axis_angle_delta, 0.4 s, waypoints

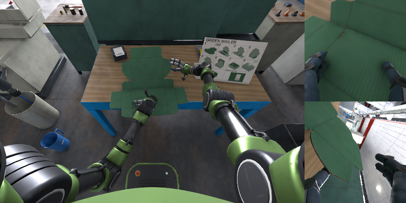R 784 -127 987, 22 96 16, -43 -5 90, 88, tips 0 -53 146, 12 52 147, -12 52 147. L 595 58 840, 61 38 -70, 49 -87 -5, 126, tips 0 72 146, 12 -72 146, -12 -71 147. Base. Head 0 58. Camera 101 -1 1597, 53 0 -85, 0 -100 0

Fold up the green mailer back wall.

right position: -0.5 -7.1 -0.7; rotation: 0.46 0.63 -0.62 16.7; gripper: 7.6; thumb: 0.0 -0.5 0.0; index: 0.0 -1.9 0.0; middle: 0.0 -1.9 0.0
left position: -0.1 0.1 1.1; rotation: 0.57 0.82 -0.04 1.0; gripper: 11.3; thumb: 0.0 -0.7 0.3; index: 0.0 0.0 0.0; middle: 0.0 1.1 0.3
base: 0.0 0.0 0.0
head: -1.0 0.6
